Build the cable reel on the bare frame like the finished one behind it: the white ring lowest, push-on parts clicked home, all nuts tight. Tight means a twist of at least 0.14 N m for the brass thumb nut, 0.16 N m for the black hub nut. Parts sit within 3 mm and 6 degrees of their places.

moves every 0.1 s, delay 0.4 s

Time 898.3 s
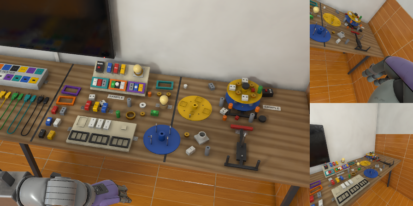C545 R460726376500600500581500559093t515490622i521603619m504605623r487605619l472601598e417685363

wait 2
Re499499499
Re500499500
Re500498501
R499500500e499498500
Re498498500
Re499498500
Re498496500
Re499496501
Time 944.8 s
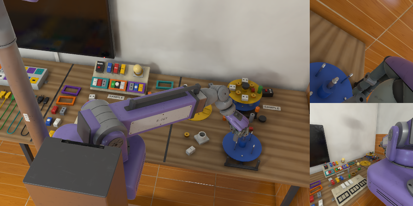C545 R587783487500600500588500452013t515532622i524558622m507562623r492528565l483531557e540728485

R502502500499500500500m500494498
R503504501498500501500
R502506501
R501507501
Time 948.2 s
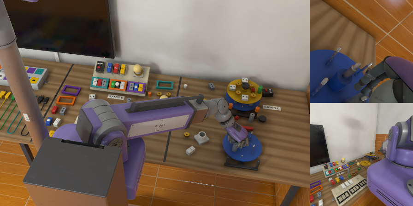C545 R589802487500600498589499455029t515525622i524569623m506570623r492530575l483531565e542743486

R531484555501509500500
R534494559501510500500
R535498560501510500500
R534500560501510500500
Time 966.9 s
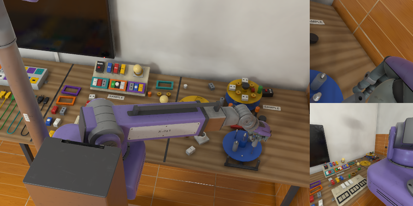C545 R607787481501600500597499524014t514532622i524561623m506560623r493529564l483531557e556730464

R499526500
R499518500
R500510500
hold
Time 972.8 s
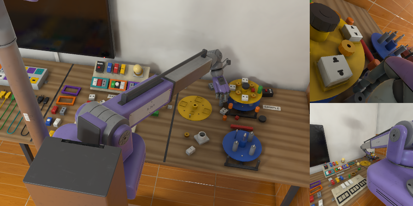C545 R585809564500600500537500407017t515530622i524562623m506563623r491531578l481532570e557752569

Rt501507498i499496499r500499496
Ri499495499m500494498r500499496l502500496
R500493499r500499496l501500496
R500483499t500507498r500499496
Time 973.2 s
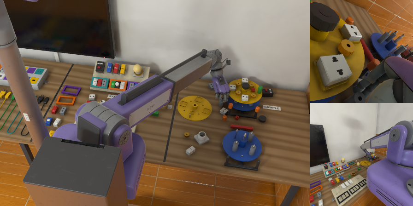C545 R585809564500600500537500407016t515531622i524562623m507562623r491531578l482532570e557752569

R500470497500501500500t500508498r500499496l501499496
R500458494500502501500r500499496l501500496
R502451485500505501500r500499496
R504450472500509500500t500509497r500499496l500500498
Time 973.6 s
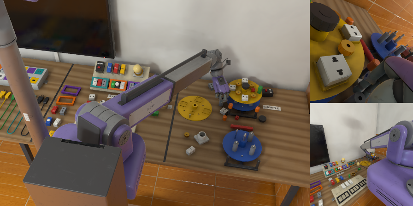C545 R585808564500600500537500407014t516532621i523561623m506561623r492529573l483531564e557751569

R506458457500513500500t500511497r500500496l500500498
R507471445500517500500t500512496i500496499m500494498
R508484438500519500500t501512496
R508493435499520500500i499495499r500501498
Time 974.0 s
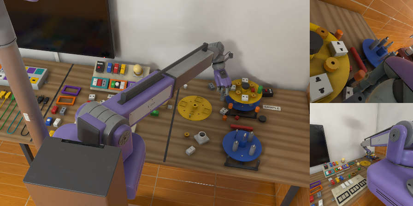C545 R585797563500600500536500407014t515531622i523561623m506561623r492528569l484531559e557739567

R508498436499520500500t501511497m499493497r500501498
R509500435499521500500
R509500437500520500500
R507499442500518501500
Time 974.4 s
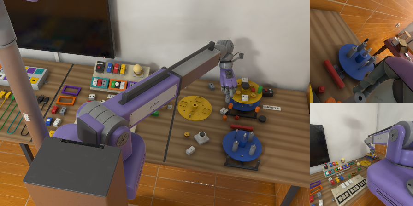C545 R588782543500600500515500401014t515532622i524561623m507561623r492528565l483531557e563728552

R506501452499515501500
R504505465499511500500
R503506479499507500500
R501504490
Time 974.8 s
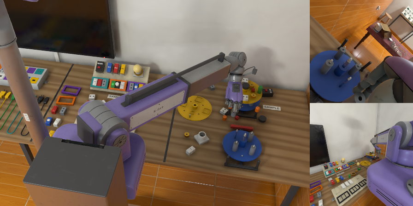C545 R590782522500600500491500400014t515532622i523561622m506561623r492529565l483531556e571728531

hold
hold
hold
hold
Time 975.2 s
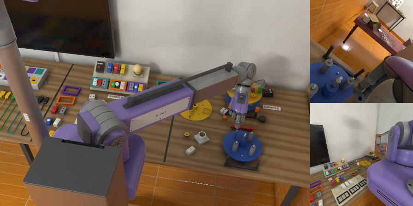C545 R592783504500600500472500404014t515532622i523561622m506561623r492529565l483531556e576729518

hold
R499500500
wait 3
R500502500500500499500
R500505499499500498500
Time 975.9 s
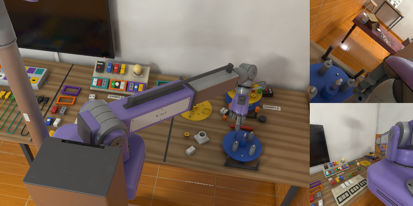C545 R592784504499600500472500404014t515532622i523561622m506561623r492529565l483531556e576730517

R499507499
R499507499
R499509500
R500513500
R500520500
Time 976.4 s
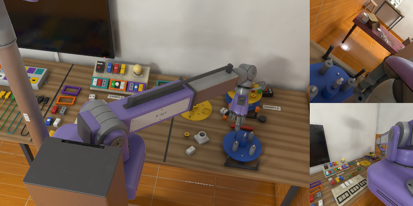C545 R592785504500600500472500404014t515532622i523561622m506561623r492529565l483531556e576731518

R500524500
R499525500
R499524500
R499520499
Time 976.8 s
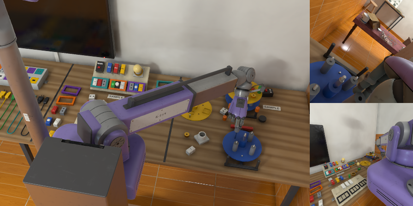C545 R592788503501600499472499404014t515532622i523561622m506561623r492529565l483531556e576734518

R500514499
R500507499
hold
R499499500
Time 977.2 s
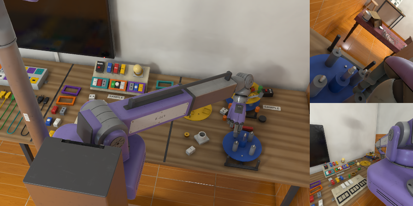C545 R592798504501600499472499404014t515532622i523561622m506561623r492529565l483531556e576742518

hold
hold
Rt500506499i500498500m500497499
R500499500t500501500i500501500m501500500r500500501
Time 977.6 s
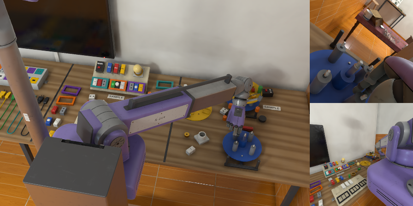C545 R592802503501600499472499404013t515532622i523561622m506561623r492529565l483531556e576746518

Rt500499500m500501500r500500501
Rr500500499
Rt500499499i500501500m499501499r500500499
hold
Rt500495500i500506500m500506500r500500501
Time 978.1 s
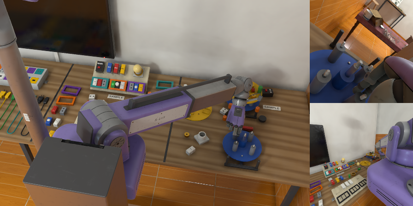C545 R592802503501600499472499404015t514531622i524561623m506561623r492529565l483531556e576746518

Rt500494500i500508500m501508500r500500504l500500502
Rt500496500i500506500m501506500r499502509l499500508
Rl500499509
Rt501500500r499502508l499501510
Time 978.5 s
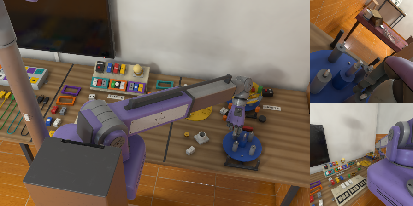C545 R592802504501600499472499404018t514530622i524562623m505563622r492529565l483531557e576746518

R499494499t501499500i500502499m500501500r500501503l500502507
R499484499t501495500i500505500m500505500r500501503
R496474504500496500500t500495500i500506500m500506500
R487471516501488500500
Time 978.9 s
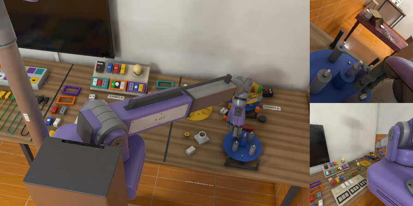C545 R592802504501600499472499404029t514525622i524569623m506570622r492530571l483531561e576746518

R476475530501478500500t500498500l500500501
R465485543500469500500
R459494551500462500500
R456499554500460500500
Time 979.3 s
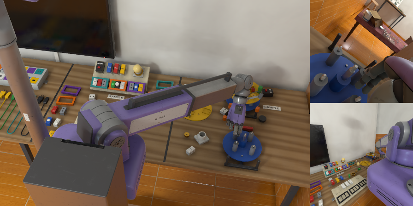C545 R592797504501600499473499404037t515522622i524574623m506574622r491532578l482532569e575741518

R456500554500459500500
R455500554500459500500
R455500555501459501500
R456500555501459501500
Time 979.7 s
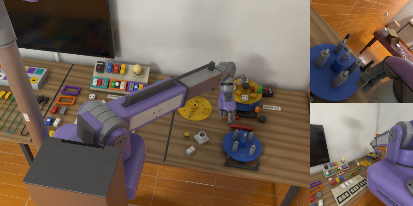C545 R581791519501600500510499400041t515520622i524576623m506576622r491532578l482532570e556735530

R458502552501461501500
R463509545501466501500
R473518533501475501500
R487528517501487500500
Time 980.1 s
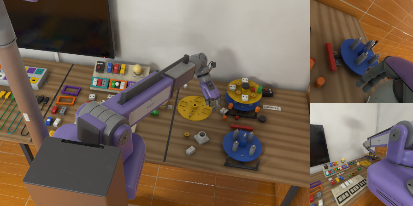C545 R564791540501600499560499420041t515520622i524576623m506576622r491532578l482532570e530735541

R496533506501495500500
R500534500
R500527499
R500515499
